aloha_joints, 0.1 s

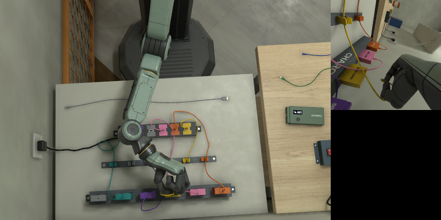R joints 18 23 83 72 -61 -139, 800 -31 1014, 96 4 -29, 1 98 18, 0, tips 21 47 129, 25 65 130, 8 54 76, -14 52 68. Torso joints 667. Base. Camera 756 -61 2269, -20 2 -98, 6 100 0
[0.314, 0.397, 1.445, 1.263, -1.060, -2.431, 0.00, 0.021, 0.047, 0.129, 0.025, 0.065, 0.130, 0.008, 0.054, 0.076, -0.014, 0.052, 0.068, 0.667, 0.000, 0.000, 0.000]

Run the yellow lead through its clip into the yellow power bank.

[0.318, 0.399, 1.424, 1.291, -1.061, -2.465, 0.00, 0.023, 0.056, 0.124, 0.026, 0.057, 0.126, 0.008, 0.053, 0.076, -0.014, 0.051, 0.068, 0.667, 0.000, 0.000, 0.000]
